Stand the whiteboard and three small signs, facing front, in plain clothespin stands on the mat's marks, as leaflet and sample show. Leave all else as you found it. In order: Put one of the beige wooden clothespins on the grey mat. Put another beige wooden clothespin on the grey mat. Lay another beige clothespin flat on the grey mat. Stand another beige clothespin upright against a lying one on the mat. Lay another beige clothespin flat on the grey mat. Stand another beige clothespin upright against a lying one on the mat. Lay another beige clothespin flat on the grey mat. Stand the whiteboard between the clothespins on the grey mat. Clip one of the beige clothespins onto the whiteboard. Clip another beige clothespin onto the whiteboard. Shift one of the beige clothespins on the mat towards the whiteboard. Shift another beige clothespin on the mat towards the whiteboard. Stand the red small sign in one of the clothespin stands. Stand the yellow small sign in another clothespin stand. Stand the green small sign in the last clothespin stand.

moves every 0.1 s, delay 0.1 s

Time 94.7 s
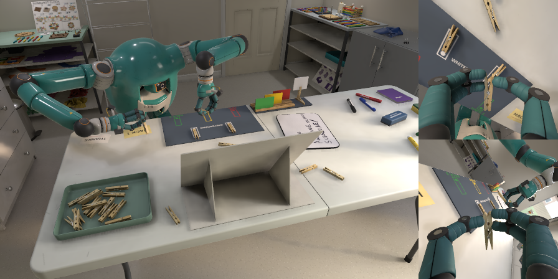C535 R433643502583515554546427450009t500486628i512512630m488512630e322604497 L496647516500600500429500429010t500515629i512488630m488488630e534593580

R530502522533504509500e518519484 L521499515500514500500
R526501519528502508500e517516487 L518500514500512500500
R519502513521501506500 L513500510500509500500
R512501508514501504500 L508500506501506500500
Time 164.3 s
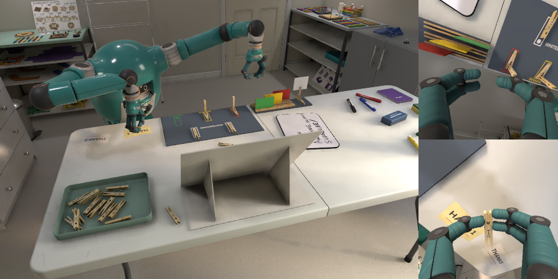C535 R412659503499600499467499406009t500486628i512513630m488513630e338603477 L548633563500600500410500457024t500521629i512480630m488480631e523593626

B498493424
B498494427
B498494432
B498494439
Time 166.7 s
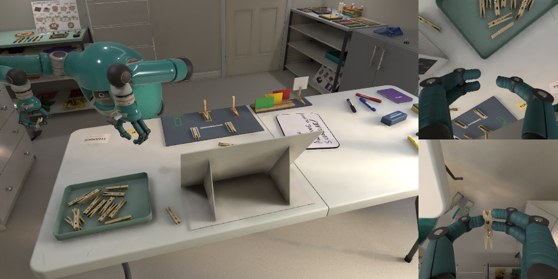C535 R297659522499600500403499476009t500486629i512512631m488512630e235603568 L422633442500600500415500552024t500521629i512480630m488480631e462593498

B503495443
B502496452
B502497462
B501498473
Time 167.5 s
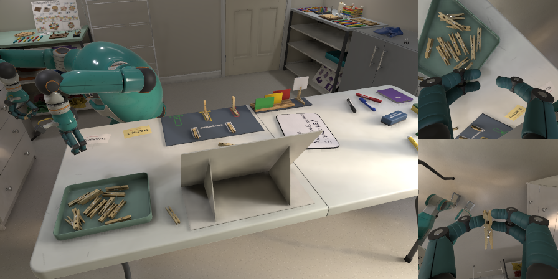C535 R279659538499600500400499496009t500486629i512512631m488512630e228603592 L386633434500600500427500568024t500521629i512480630m488480631e439593483

hold
hold
L500501485
L501505470
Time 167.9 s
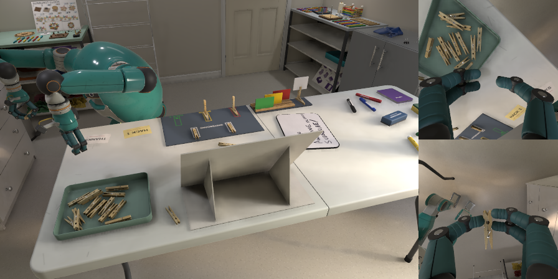C535 R279659538499600500400499496009t500486629i512512631m488512630e228603592 L386632434500600500427500568024t500521629i512480630m488480631e438593482

L501519462
L501533461
L501547471
L500554483499501500500
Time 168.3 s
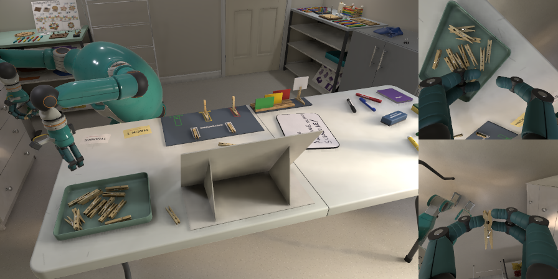C535 R279659538499600500400499496009t500486629i512512631m488512630e228603592 L386643418500600501427500568024t500521629i512480630m488480631e430597477

L500552491
L500545494
Ri500495497 L500533496
L500522498
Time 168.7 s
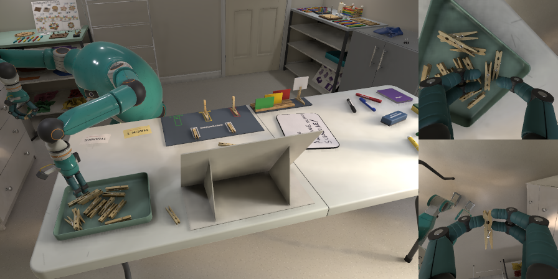C535 R279659538499600500400499496009t500486629i512512631m488512630e228603592 L386662414500600500427500569024t500521629i512480630m488480631e429602475

L500511499
L500503500
hold
hold
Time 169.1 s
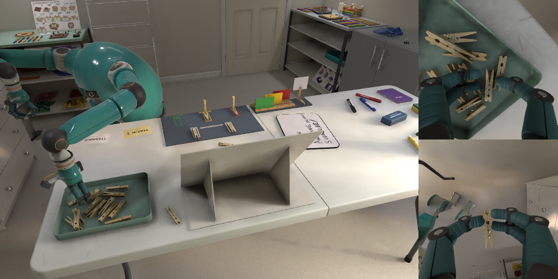C535 R279659538499600500400499496009t500486629i512512630m488512630e228603592 L387668414500600500427500569024t500521629i512480630m488480631e429604475

hold
L499501500
L499502500
L498503501
L498504501
L498504501e498499499
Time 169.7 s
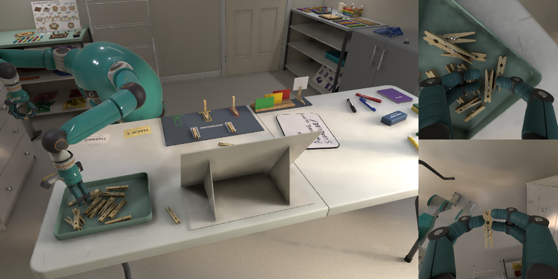C535 R279659538499600500400499496009t500486629i512512630m488512630e228603592 L386669414500600500427500569024t500521629i512480630m488480631e429604475

L498504500501499500500e498499500
L498503500e498499500
L500505500
L500506500
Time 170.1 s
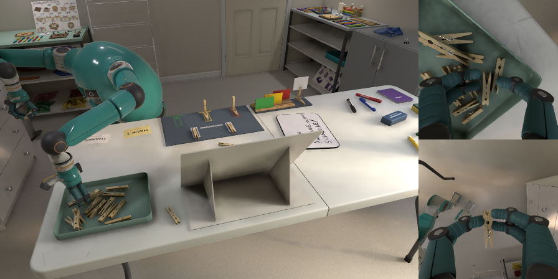C535 R279659538499600500400499496009t500486629i512512630m488512630e228602592 L385671414500600501427500568024t500521629i512480630m488480631e428604474

L500505500
L500505500
L500505501
L500504500
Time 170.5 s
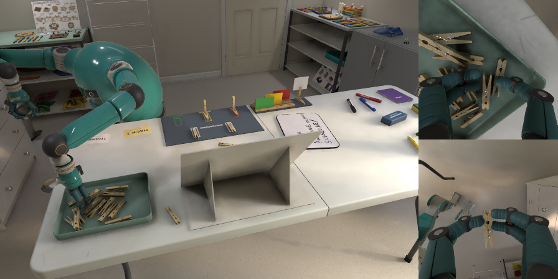C535 R279659538499600500400499496009t500486629i512512630m488512630e228602592 L385673414500600501427500568024t500521629i512480630m488480631e428605474

L500502500
hold
hold
Lt500496501i500504501m500505500
Lt500495501
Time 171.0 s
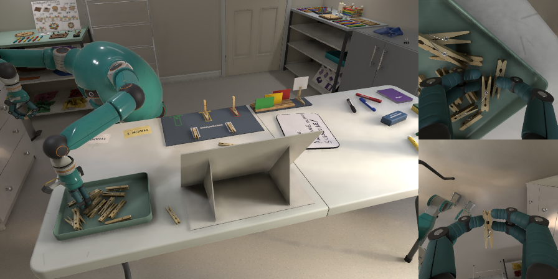C535 R279659538499600500400499496009t500486629i512512630m488512630e228602592 L385674414500600501427499568024t500521629i512480630m488480631e428605474

Li500505500m500505500
Lt500497500i500506499m500505499
Lt500497500i500506499m500505499
Li500505500m500505500
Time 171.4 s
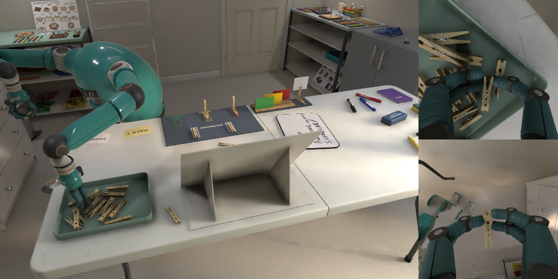C535 R279659538499600500400499496009t500486629i512512630m488512630e228602592 L385673414500600501427499568013t500516629i512486631m488485631e428605474

Lt500501500i500500499m500501500
Lt500499498i500502498m500502498
Rt500505497i500496498m500497499 Lt500496497i500503497m500503497
hold
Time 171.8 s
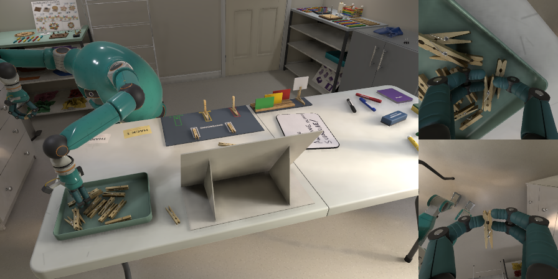C535 R279659538499600500400499496009t500486629i512512630m488512630e228602592 L385674414500600501427500568011t500516628i512488630m488488630e428605474

Lt500495499i500504499m500504499
hold
Lt500497499i500503499m500502499
Lm500503499
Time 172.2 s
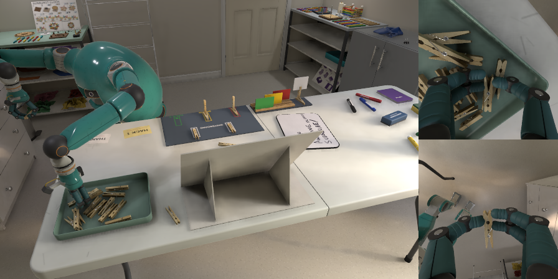C535 R279659538499600500400499496009t500486629i512512630m488512631e228602592 L385674414500600501427500568010t500515629i512488630m488488630e428605474

hold
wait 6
R500498500499510498500 L500493500
R500497500498521496500 L499485501
R499495501497530494500 L497477503
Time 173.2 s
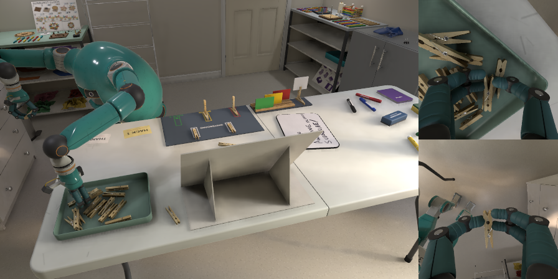C535 R279658538501600499400501506009t500486629i512512630m488512631e228602594 L385672414500600501427500568010t500515629i512488630m488488631e428604475

R499494501496537492500 L495474506
R499494501497539490500m500496498 L491473509500499500500
R499494501498539488500e496497523 L488475512
R499494501499539487500e498495522 L486479514500499500500
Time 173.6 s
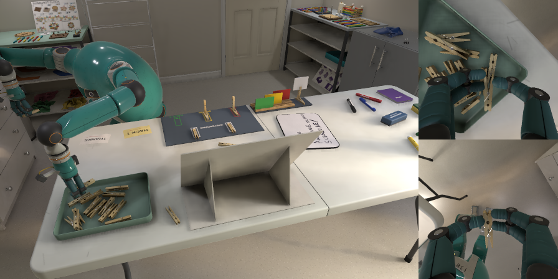C535 R279656538512599492419514556009t500486629i512512630m488512631e226602603 L382661417500600500426500567010t500515629i512488630m488488631e429601475

R500493500500539486500 L484481516500499500500
R500494500502539484500 L483483517500499500500
R499494501503539483500 L482484518500499500500
R499494501503537482500 L482486519500499500500
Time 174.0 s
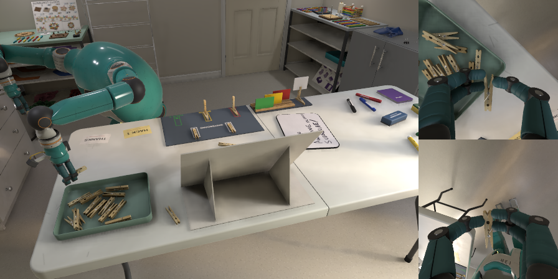C535 R279653538526595482468525591009t500486629i512512630m488512631e225601613 L375653424500600500425500566010t500515629i512488630m488488631e429599476

R499494501504536480500 L481488519500499500500
R499494501506536478500 L480490520501499500500e495493500
R499495500507535476500 L479492521501499500500
R500495500508534475500 L479494521500499500500
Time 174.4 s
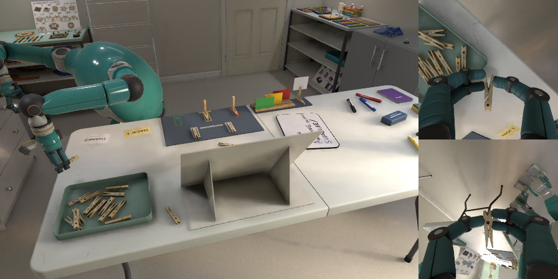C535 R279650538541587471528518594009t500486629i512512630m488512631e225601625 L367647433500600500424500565010t500515629i512488630m488488631e427596476

R500495500510532474500e504495522 L479497521500499500500
R500495500511530473500e504496521 L479499521
R500494500512529472500 L479500521501499501500
R500495500514527470500 L479500521501498501500t500498500m500503498
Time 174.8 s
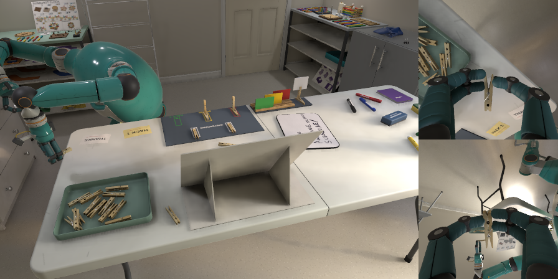C535 R280648538556573460570484570009t500486629i512512630m488512631e226600634 L357646442500600500423500564010t500515629i512488630m488488631e424596475

R500495500515526469500 L479500521
R500495500517524469500 L478500521500499500500
R501495499518522469500 L479500521t500496498i500504498m500504498
R502496498519520468500 L479500521500499500500
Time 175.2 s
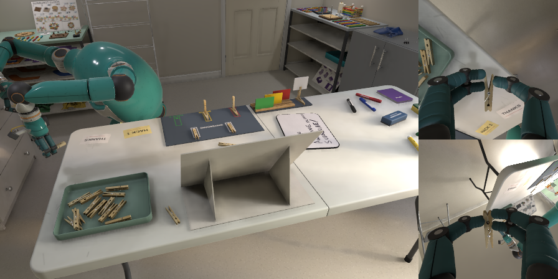C535 R280645538567557452574443536009t500486629i512512630m488512631e227601638 L349646450500600500422500563010t500515629i512488630m488488630e420596474

R502497498520518468500 L479500520
R503497497521516468500 L479500521500499500500e484495498
R504498497521514468500 L479500521
R504499496523513468500 L479500521501499500500
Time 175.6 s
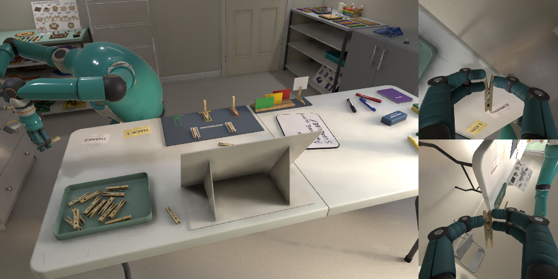C535 R281643536577535446536407491009t500486629i512512630m488512631e227603639 L339646460500600500421500561010t500515629i512488630m488488630e412594472

R504501496524511468500 L479500522501499500500
R504501496525509468500 L479500522500499501500
R504501496525507468500t500504498m500495497e497506491 L479500521500499501500
R505502495525506469500 L479500521500499500500
